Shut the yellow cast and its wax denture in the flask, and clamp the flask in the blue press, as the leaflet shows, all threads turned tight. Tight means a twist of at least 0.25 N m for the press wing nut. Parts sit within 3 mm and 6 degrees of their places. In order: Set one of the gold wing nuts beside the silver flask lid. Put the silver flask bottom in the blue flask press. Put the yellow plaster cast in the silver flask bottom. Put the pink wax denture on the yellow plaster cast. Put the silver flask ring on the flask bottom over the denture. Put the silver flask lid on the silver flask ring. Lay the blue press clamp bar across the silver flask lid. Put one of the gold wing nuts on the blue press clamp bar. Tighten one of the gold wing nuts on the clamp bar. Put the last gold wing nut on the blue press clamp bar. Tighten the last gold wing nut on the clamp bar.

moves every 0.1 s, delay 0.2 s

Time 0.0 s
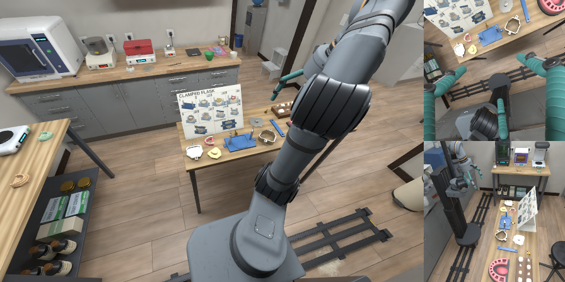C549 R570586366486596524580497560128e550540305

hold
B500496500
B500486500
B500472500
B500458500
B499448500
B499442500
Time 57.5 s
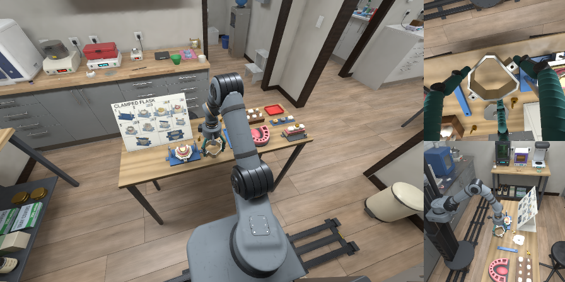C549 R499687397500600502431501428112e514568364

R484485458499537500500
R484485461499537500500
R482485467499538500500
R478485484499538500500
R473485503500537499500
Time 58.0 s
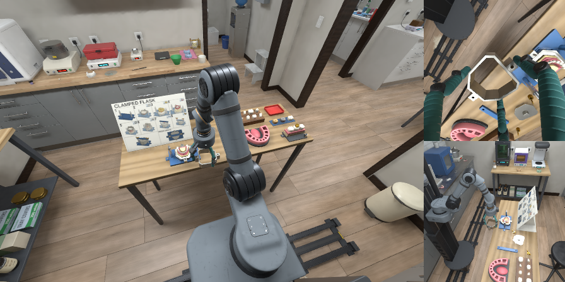C549 R489677374500600501400500497112e505553346

R468485522500537499500
R464485533500537500500
R464485537501537501500
R465486537502537500500
R465487536502536500500
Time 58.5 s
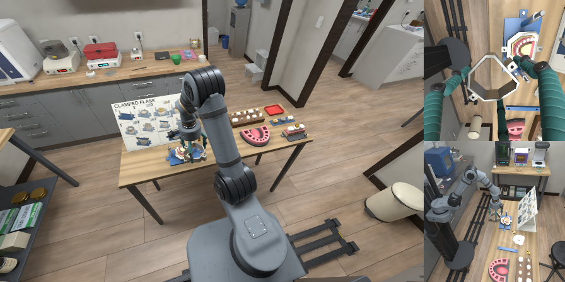C549 R472669384501600499422501563112e495557346

R466492535502534501500
R473512528502527501500
R483531519501518501500
R491534510501509501500
R497525504
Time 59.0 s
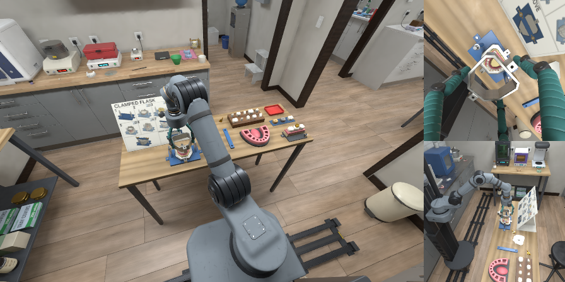C549 R457673399501600499467501595112e484571356

R500515501
R501509499501500500500
hold
R500501500
hold
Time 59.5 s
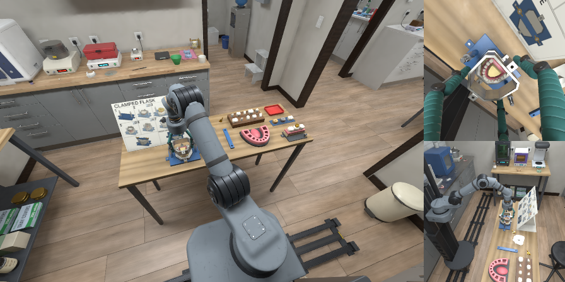C549 R456681400501600500470500595112e482575358

hold
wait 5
R501502499499500501500
R501505499
R501507500499499500500
R500507500
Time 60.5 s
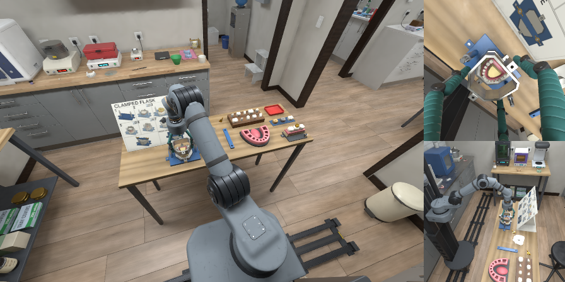C549 R456682400500600500470500595112e483576359

R500507500
R500507499
R500509499
R500509500
R500508500
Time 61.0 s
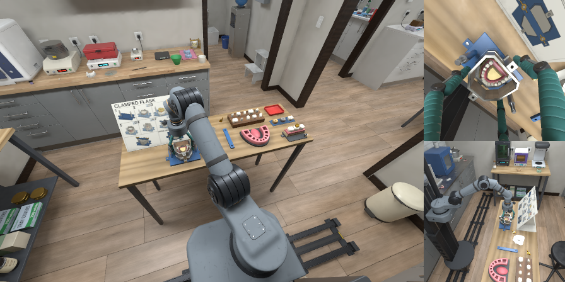C549 R456686400500600499469501595112e482579360

R500505500
hold
hold
R500501500500500500513
hold
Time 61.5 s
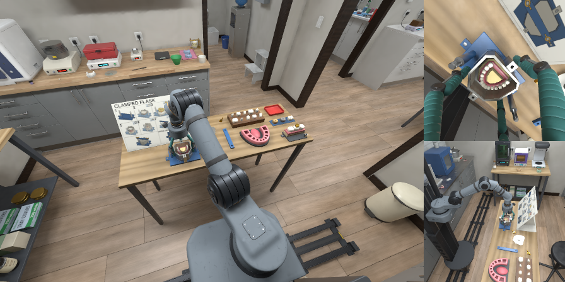C549 R456690400500600499469501595112e482581361

hold
hold
R500498500
R500489500
R500479500
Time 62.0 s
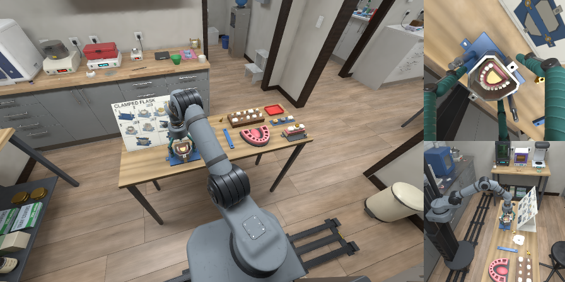C549 R456690400500600499469501595126e482581361

R501474499
R501476499
R500486500
hold
R500500500
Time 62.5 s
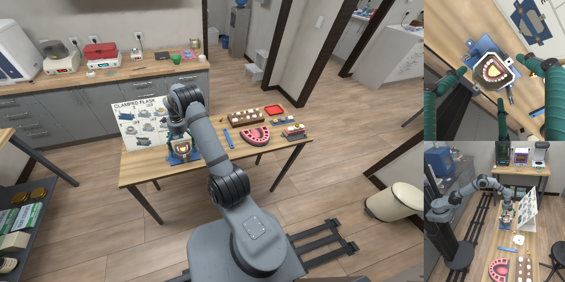C549 R456680400500600499469500595126e483575358

R500500500
R500498500500500500460
R500487500500500500460
R501475502500502501460
R508466508502509502460
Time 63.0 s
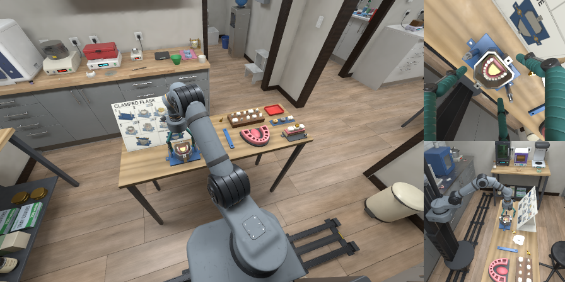C549 R456678400500600499469501595124e484573357

R516466516504518505460
R524484525506527508460
R529505532507534511460
R531516535506537513462
R531517535505536515500
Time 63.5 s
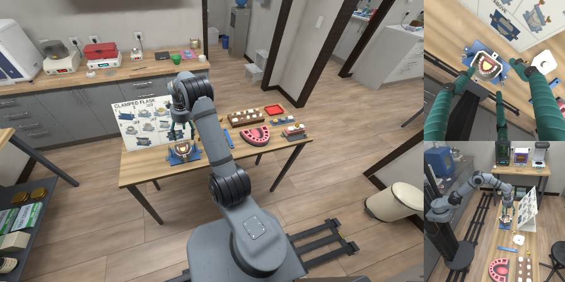C549 R462665407493600506494494600088e492566355

R532516534504536516500
R532516534503535517500
R529516533502533518500
R529516533501532518500
R529515532499530519500
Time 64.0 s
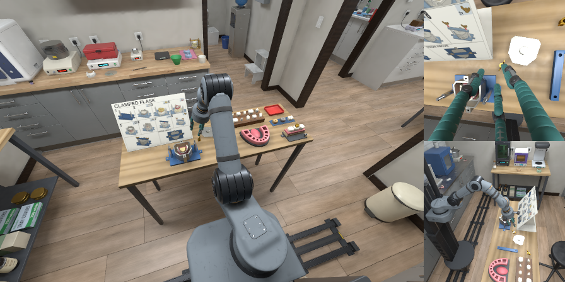C549 R478673426475594524560496580050e507568363

R527514530499528519500
R522511526499523517500
R516508519499517513500
R508504511500509507500
hold
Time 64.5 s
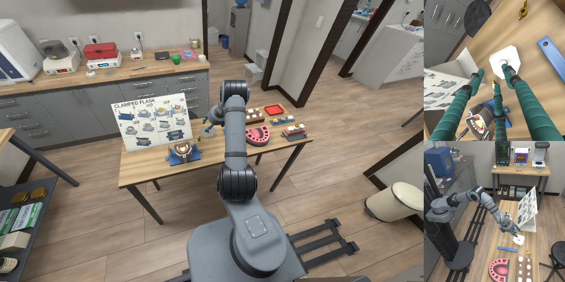C549 R493681442462584538590523538050e522577371

R499500500
hold
hold
R497509503
R494518506
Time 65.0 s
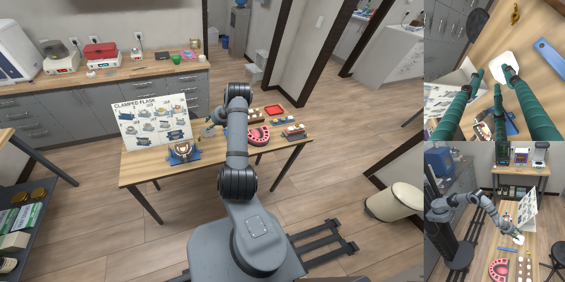C549 R495682445460582541591529530050e524580373

R492524508
R493525509
R495519507
R496512505
hold
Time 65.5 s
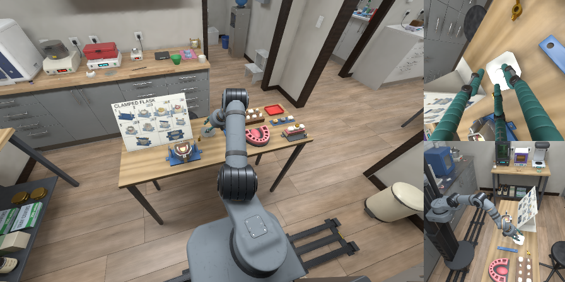C549 R492693448460582541591529531050e522590377

hold
hold
R500500500500500500460
R500500500500500500460
R500500500500500500460
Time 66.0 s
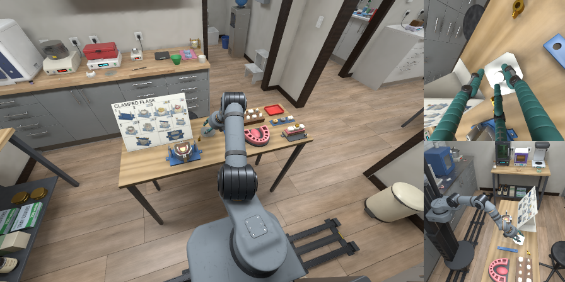C549 R491694449460582541591529531050e522592377

R500500500500500500460
R500500500500500500461
hold
hold
R500500500
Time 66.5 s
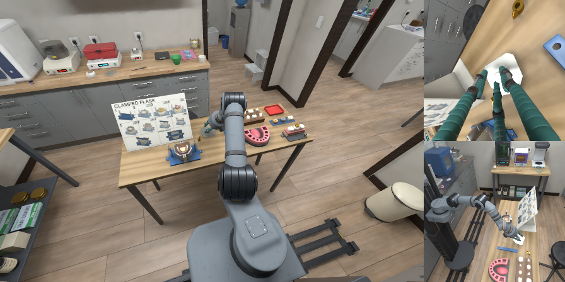C549 R491694449460582541591529531034e522592377

R500499500
R499491498
R496480495
R489469485500498500500
R482463475500496500500
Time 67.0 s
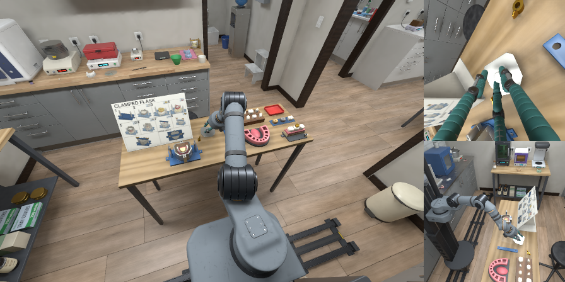C549 R491693448460582541591529530032e522590376

R475463465500495500500
R470467459500494500500
R467471456500494500500
R467471455499493500500
R467471455499493500500
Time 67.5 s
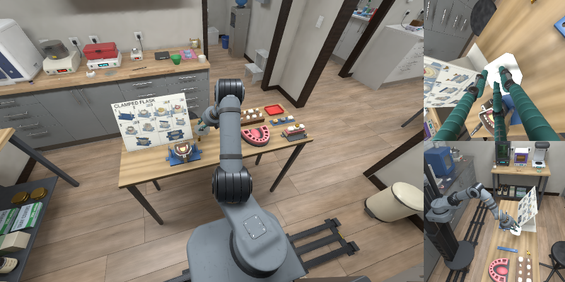C549 R481675434458582539589529537032e515572365

R467472455499493500500
R467473455499493500500
R468478456499494500500
R474501465500495500500
R481524476500496501500
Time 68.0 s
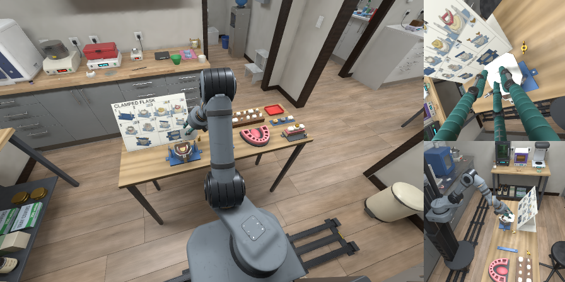C549 R464660410454582534584528547032e505555346

R490531488
R497525496
R501516499
R502509499
hold
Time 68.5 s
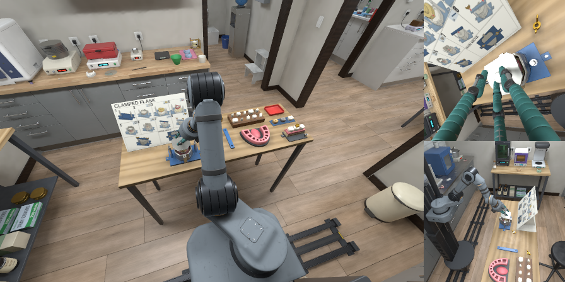C549 R455669398451582531581529551032e498558344

hold
R500499500
hold
hold
hold
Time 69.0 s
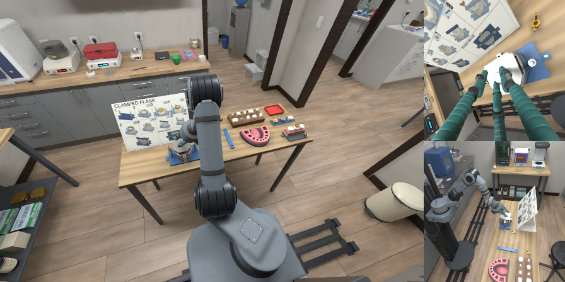C549 R456671398452582531581529551032e497560346

hold
R501503500500500499500
R501508500
R501510501
R500510500
R500507500
R500505500
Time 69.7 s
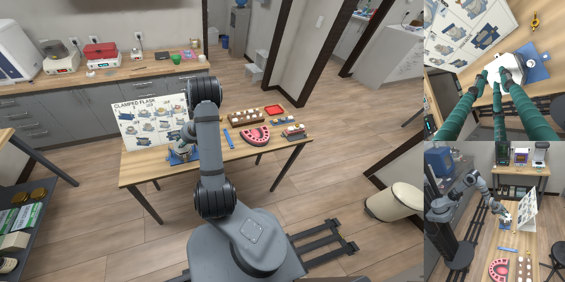C549 R456675399452582531581528551032e497563348

R501504500
R501504499
R500503499
hold
hold
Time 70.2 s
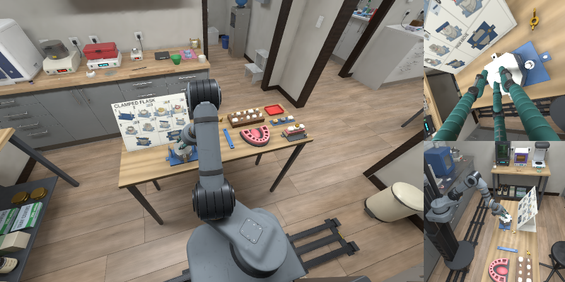C549 R456678398452582531581528551032e496565349

R500500500500500500514
hold
hold
hold
R500499500
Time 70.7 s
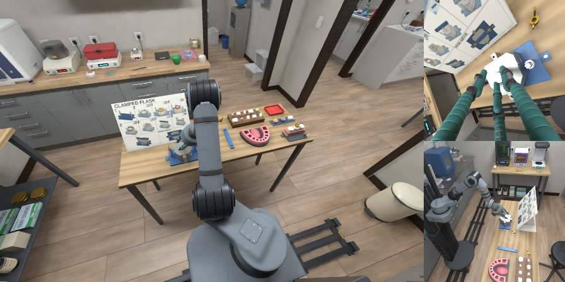C549 R456678399452582531581528551044e496565349

R500493500
R500486500
R500483500
R501484500
R500491500
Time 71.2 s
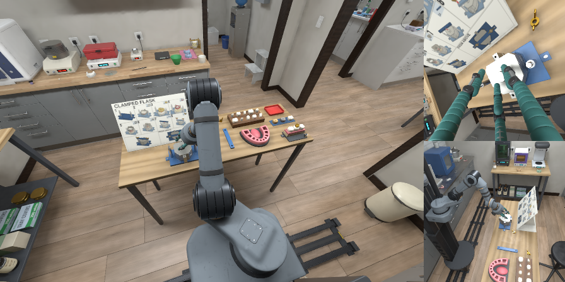C549 R456674399452582531581528551047e497561347

hold
hold
R500500500
R500498500500500500513
R501489500500499499500
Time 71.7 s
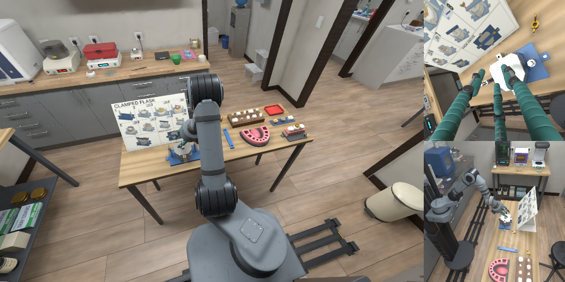C549 R456671399452582531581528551047e497560346

R504479502501497498500
R516478508503490493500
R529484514505481488500
R539498520507475485500
R544512522507471483500
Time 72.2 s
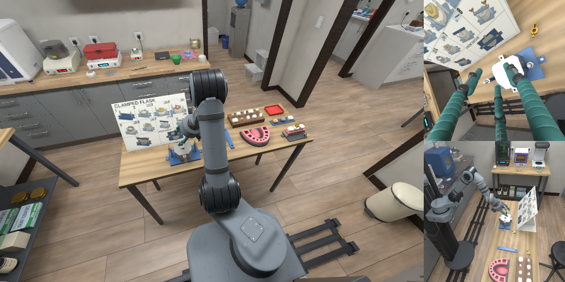C549 R459664400454584530579523557060e501555344

R544518521506469482500
R545519521505468483500
R546519521505467484500
R546519521504467484500
R545519522502467485500
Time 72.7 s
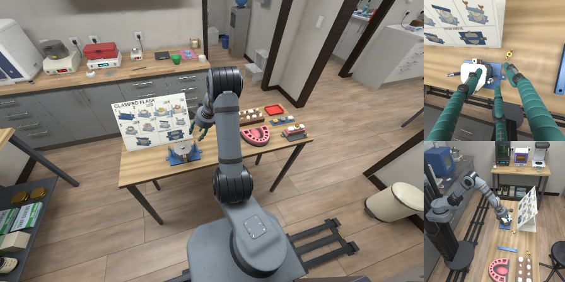C549 R481669412468593520540494591060e512559355

R545519522501467486500
R545518522500466487500
R545518521499466488500
R544517521498467489500
R540516520498470490500
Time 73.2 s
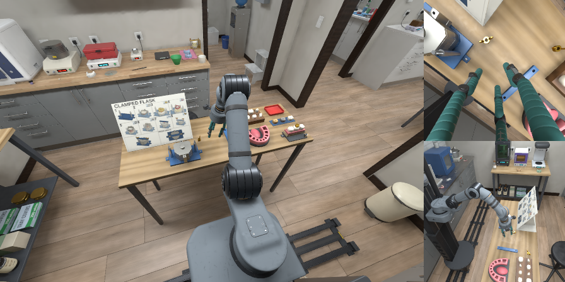C549 R505679424485599508475488596060e521573370

R532513517498476493500
R522509512498482495500
R512504506
R503501502501497499500
hold
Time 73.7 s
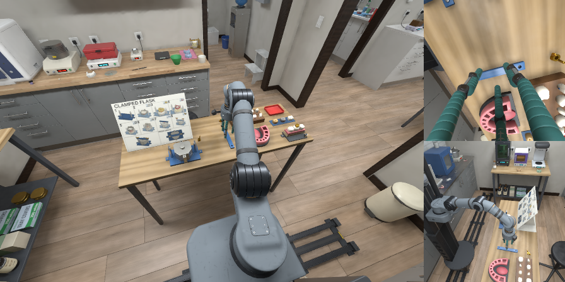C549 R524687433499600499430500572060e529591379

hold
R500500501500501500500
hold
R500500500
hold
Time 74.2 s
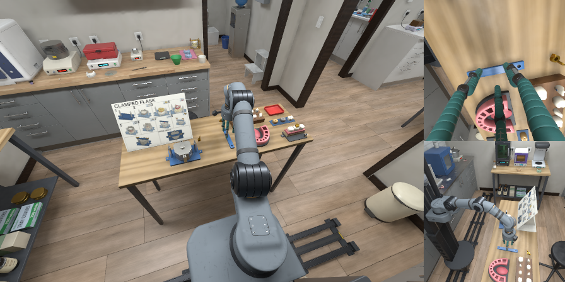C549 R525687434500600500428500570060e529591379

R500501500
R500509501
R501518501
R500525501
R500526501
R500520500
